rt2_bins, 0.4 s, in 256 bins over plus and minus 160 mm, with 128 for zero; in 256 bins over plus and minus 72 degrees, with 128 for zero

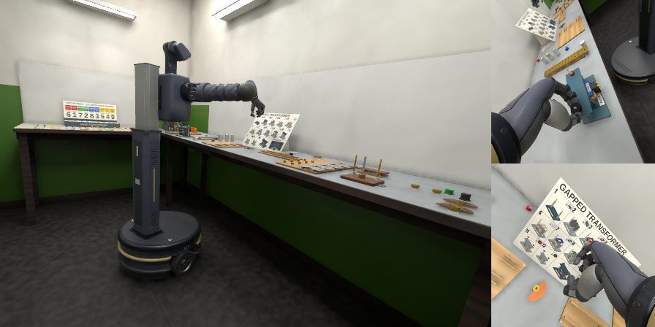R 456 -394 1038, 0 0 -100, 99 -14 0, 14, tips 18 26 106, 17 67 108, 7 43 74, -10 40 66, -22 39 59. L 531 470 931, 0 -2 -100, 1 100 -2, 18, tips 16 -29 124, 23 -63 125, 7 -62 124, -10 -43 56, -22 -42 51. Base. Camera -882 -1252 1025, 81 55 -19, 57 -81 8

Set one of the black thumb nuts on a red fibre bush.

0 128 128 128 128 128 128 219 128 128 128 128 128 128 128 128 128 128 128 128 128 128 128 128 129 128 128 128 170 191 128 137 130 129 122 129 128 123 129 128 128 128 128 128 128 128 128 128
